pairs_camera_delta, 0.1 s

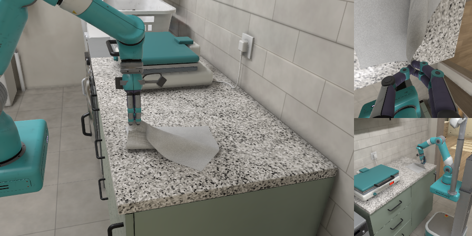R -114 7 842, 2 99 15, 19 15 -97, 0, tips 0 -4 121, 10 4 122, -10 1 122. Camera 747, 4 -89 -46

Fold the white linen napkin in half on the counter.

position x=-7 y=+3 z=+40 rotation rx=-3.5 ry=+0.1 rz=-0.5 thumb thumb_x=+0 thumb_y=+30 thumb_z=-24 index index_x=+0 index_y=-25 index_z=-16 middle middle_x=+0 middle_y=-24 middle_z=-16
